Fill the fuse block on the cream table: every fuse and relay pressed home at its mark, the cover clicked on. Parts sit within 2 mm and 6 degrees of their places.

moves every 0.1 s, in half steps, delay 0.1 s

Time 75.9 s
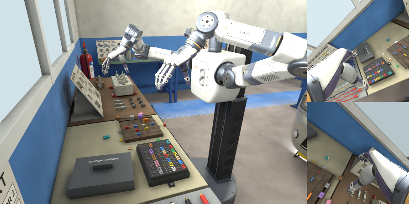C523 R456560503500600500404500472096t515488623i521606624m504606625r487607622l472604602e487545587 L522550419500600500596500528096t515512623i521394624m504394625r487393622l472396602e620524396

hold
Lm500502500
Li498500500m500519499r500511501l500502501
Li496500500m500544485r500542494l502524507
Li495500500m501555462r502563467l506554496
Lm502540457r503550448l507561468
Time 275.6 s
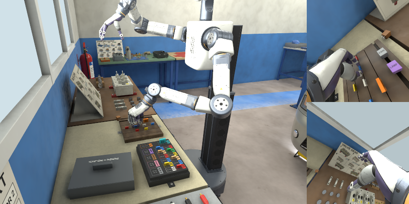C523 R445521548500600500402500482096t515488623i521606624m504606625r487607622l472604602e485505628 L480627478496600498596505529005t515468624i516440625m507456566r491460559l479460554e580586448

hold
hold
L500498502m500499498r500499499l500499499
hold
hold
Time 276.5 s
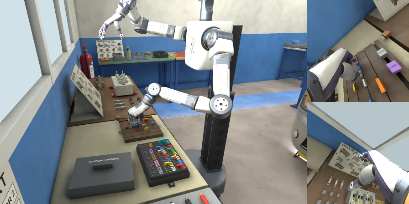C523 R445521548500600500402500482096t515488623i521606624m504606625r487607622l472604602e485505628 L480626478496600498596504529006t515468624i516440625m507455563r490458556l478458551e580586448

L500470498
L502452492
L509442481
L521448456500500500500e519462455
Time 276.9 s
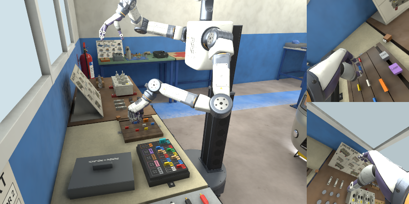C523 R445521548500600500402500482096t515488623i521606624m504606625r487607622l472604602e485505628 L480617477496600498596505529006t515468624i516440625m507455563r490456555l478458551e579584445

L533464430
L545482406
L552494393
L554500387
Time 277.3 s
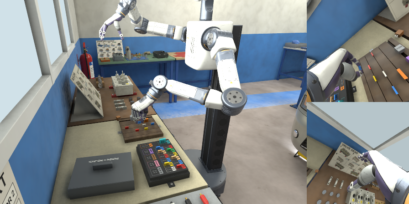C523 R445521548500600500402500482096t515488623i521606624m504606625r487607622l472604602e485505628 L489613459496600498596505529006t515468624i516440625m507455563r490456555l478458551e591571433

L554500386502500500500
L554500386
L554500386500500502500
L550500395e545400474
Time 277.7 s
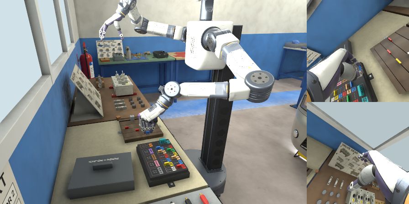C523 R445521548500600500402500482096t515488623i521606624m504606625r487607622l472604602e485505628 L500613435495600499596505529006t515468624i516440625m507455563r490456555l478458551e605549422

L546500402e545440492
L544500412e542470504
L541500415500500500500e535486508
L536502428e527488507
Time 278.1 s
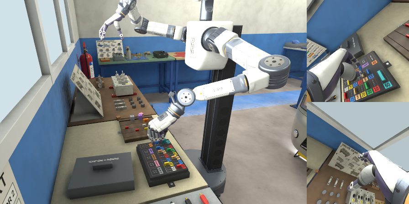C523 R445520548500600500402500482096t515488623i521606624m504606625r487607622l472604602e485505628 L509612416494600499596506528006t515468624i516440625m507455563r490456555l478458551e613540422

L531508438e519492505
L521516454e513508507
L514522468e506520508
L508524483e499516504
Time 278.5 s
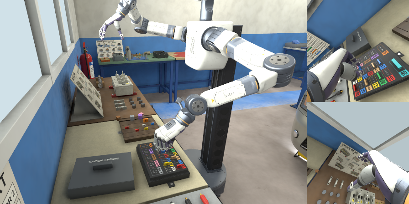C523 R445520548500600500402500482096t515488623i521606624m504606625r487607622l472604602e485505628 L513615406494600499596506528006t515468624i516440625m507455563r490456555l478458551e616540423

L503522495e498510501
L500512500
L500506500
hold
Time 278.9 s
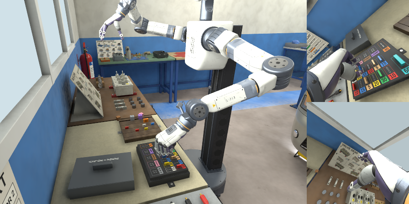C523 R445521548500600500402500482096t515488623i521606624m504606625r487607622l472604602e485505628 L514618405494600499596506528006t515468624i516440625m507455563r490456555l478458551e616542423

L500502500
hold
hold
hold
L500504500499498498500
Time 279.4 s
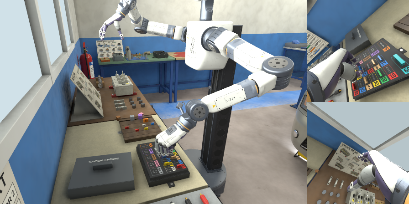C523 R445521548500600500402500482096t515488623i521606624m504606625r487607622l472604602e485505628 L514619405494600499596506528006t515468624i516440625m507455563r490456555l478458551e616542423

L502508500498496493500
L500510500
L500508502
L500504500
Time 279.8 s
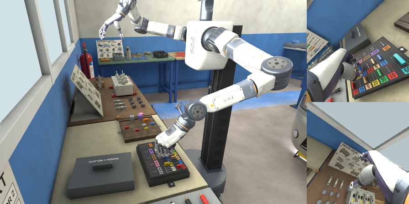C523 R445521548500600500402500482096t515488623i521606624m504606625r487607622l472604602e485505628 L514620405497600498595503530006t515468624i516440625m507455563r490456555l478458551e615542423

hold
hold
L502504500500500502500t504474490i504523490m500500501r499501501l501501501
L504506501t506462480i508535480
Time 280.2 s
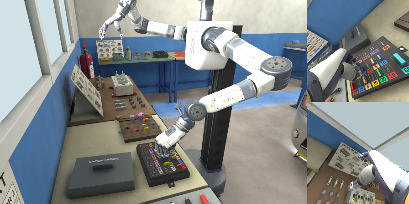C523 R445521548500600500402500482096t515488623i521606624m504606625r487607622l472604602e485505628 L514620405497600497595503530006t515468624i516440625m507455563r490457556l478458551e615543423

L500508500502500499500t506460478i506538477
L498510500504500491500i503539476
L499510498m500500499r500499499l500499499
L500508498500500498500
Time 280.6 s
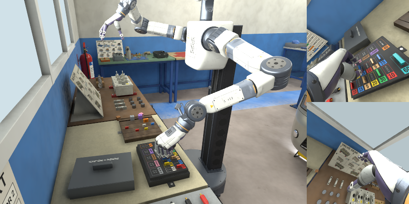C523 R445520548500600500402500482096t515488623i521606624m504606625r487607622l472604602e485505628 L514621406500600499595501530004t515466623i516439625m507455563r489458557l478459552e613541422

L508508502495500513500t507462479
L516508504492500527500
L516508502492500523500
L509510498498500508500
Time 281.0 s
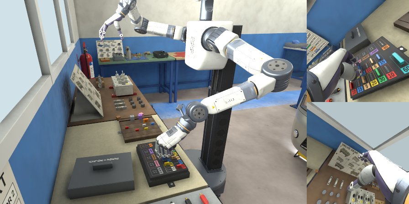C523 R445521548500600500402500482096t515488623i521606624m504606625r487607622l472604602e485505628 L515621406488599495595513530003t515465623i516438625m507455563r490457556l478458551e620548427

L495510497506500485500t506464481i509542476
L489510495509500471500
L491510494506500477500
L497510495
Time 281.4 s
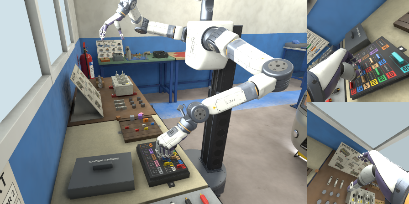C523 R445520549500600500402500482096t515488623i521606624m504606625r487607622l472604602e485505628 L514621406498600498596503529003t515465623i515438625m507455563r490457556l478458551e613541422

L508510502497500512500
L516512504493500527500
L514512501492498523500
L509510498497498505500
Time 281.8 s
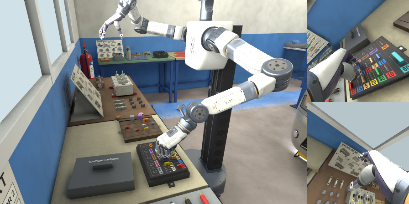C523 R445521548500600500402500482096t515488623i521606624m504606625r487607622l472604602e485505628 L515621406488599495595513529003t515464623i515437625m507455562r490457556l478458551e620548427

L497510497503500486500
L489512495508500473500
L493510494508500477500e450456467
L499510496504500493500e480480487
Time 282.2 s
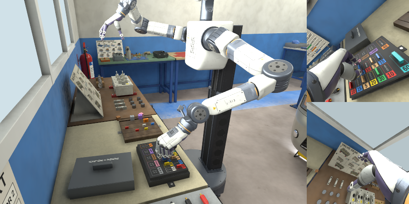C523 R445520549500600500402500482096t515488623i521606624m504606625r487607622l472604602e485505628 L514622406497600498595503530003t515465623i515438625m507455562r490457556l478458551e613542423

L506512499497500512500
L514512503492500525500
L514514501493498521500
L506512499499498506500
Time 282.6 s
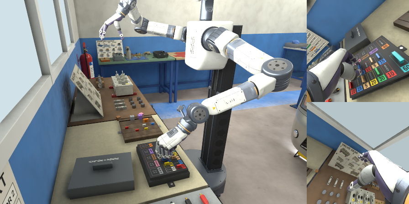C523 R445521548500600500402500482096t515488623i521606624m504606625r487607622l472604602e485505628 L515622406488599495595513529003t515464623i515437625m507455562r490457556l478458551e620548427

L497512497505500487500i510543474
L491512496508500475500
L493512494505500479500
L499512496502500490500
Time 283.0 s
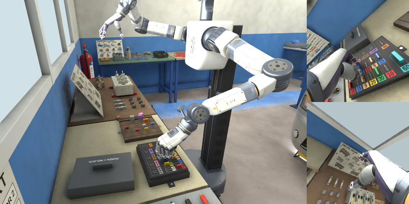C523 R445520549500600500402500482096t515488623i521606624m504606625r487607622l472604602e485505628 L514622406496600498595504530003t515465623i515438625m507455562r490457556l478458551e613542423

L506512499499500506500i509540477
L510510500497500514500
L506506499i509541476
L500502498500500500500
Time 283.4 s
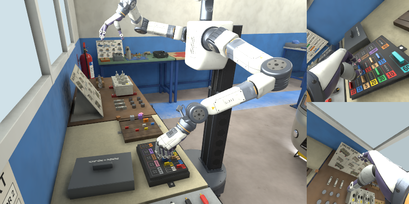C523 R445520548500600500402500482096t515488623i521606624m504606625r487607622l472604602e485505628 L515622406492600497595508529003t515464623i515437625m507455562r490457556l478458551e617544425

L499502498501500496500
hold
L500502500
hold
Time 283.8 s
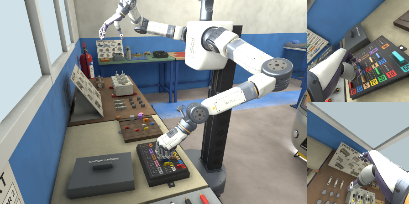C523 R445521548500600500402500482096t515488623i521606624m504606625r487607622l472604602e485505628 L515622406494600497595507529003t515464623i515438625m507455562r490457556l478458551e616544424

hold
Lt503481493i504524491
Lt501500500i500501500
Lt500502500i500498500
Lt500503500i500496500
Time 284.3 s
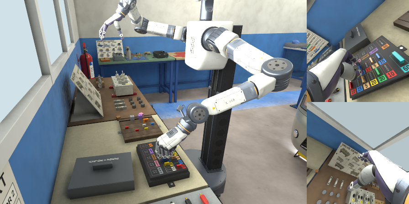C523 R445520548500600500402500482096t515488623i521606624m504606625r487607622l472604602e485505628 L515622406494600497595507529006t515466623i515436626m507455562r490457556l478458551e616544424

Lt500503500
hold
L500492500i500501500
L500472500t500503500
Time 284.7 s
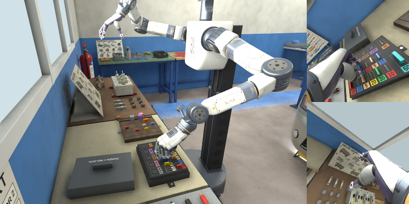C523 R445521548500600500402500482096t515488623i521606624m504606625r487607622l472604602e485505628 L515621406494600497595507529009t515468623i515433626m507455562r490457556l478458551e616543424

L493458511t500504501i500501500m500501503r500501502l500501501
L484454531500500498500i500499500m500501506r500500503l500500503
L470466555i500499500m500502507r500501504l500501504e485494492
L457480576501502496500t500501501m499500504l501502506e466494486
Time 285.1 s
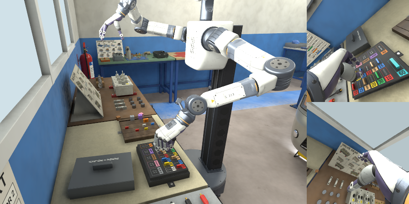C523 R445520548500600500402500482096t515488623i521606624m504606625r487607622l472604602e485505628 L512613412494600497595506530012t515472624i515433626m507457568r490457559l478458553e617542424

L452494589m499500502r500503504e452502484
L449498593t500501500m500500502r500502504l500500502e447514487
L450502595502500499500m500500502r500502504l500500502e447540498
L448500598503500497500m500500502r500500502e447576514
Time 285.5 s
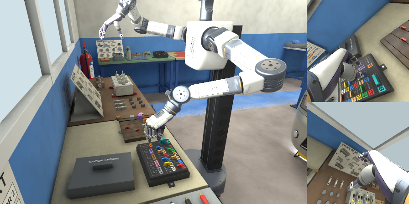C523 R445521548500600500402500482096t515488623i521606624m504606625r487607622l472604602e485505628 L502613431496600498596504529013t515473624i515433626m507457571r490460564l478460558e606546422

L447500600503502497500m500500502r500500502
L448498597m500500502
L452502587500502498500m500500502
L458508578m500499502l501501501
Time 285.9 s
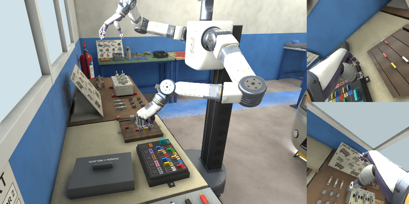C523 R445521548500600500402500482096t515488623i521606624m504606625r487607622l472604602e485505628 L492613450499600499596502528013t515473624i515433626m506457573r490460565l478460559e594565429

L465516570502502499500
L472522557
L477526544500500498500
L482526533
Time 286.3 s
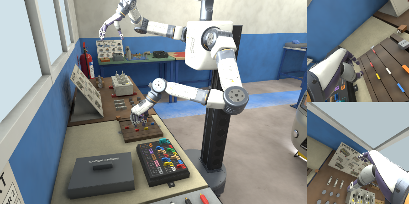C523 R445521548500600500402500482096t515488623i521606624m504606625r487607622l472604602e485505628 L486617463500600500596500528014t515473624i515433626m507457574r490460566l479461560e586575436

L489522522
L493514513
hold
hold
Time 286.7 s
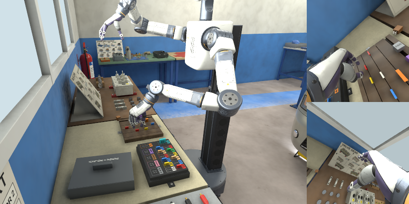C523 R445521548500600500402500482096t515488623i521606624m504606625r487607622l472604602e485505628 L484620466500600500596500528014t515473624i515433626m507457574r490460566l479461560e583578439

L500500500
hold
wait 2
L498510510499500504500
L496520518499500506500
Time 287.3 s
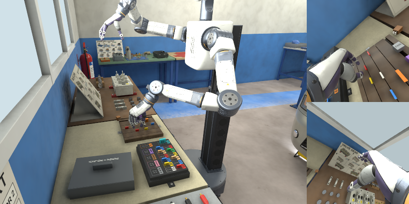C523 R445521548500600500402500482096t515488623i521606624m504606625r487607622l472604602e485505628 L483620466499600499596501528014t515473624i515433626m507457574r490460566l479461560e584579439

L496526518501500506500
L498524510499500506500
L499520504
L500516500
